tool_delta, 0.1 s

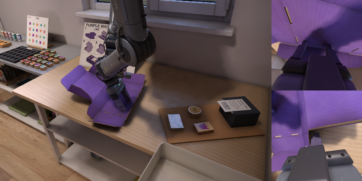R -179 577 999, -16 87 -47, -97 -3 26, 0. L -69 599 787, 42 90 -13, 30 0 95, 70. Base. Camera 619, -2 55 83, 100 3 0

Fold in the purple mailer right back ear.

R495498500505491503501 L503498509500501499501 B500500500
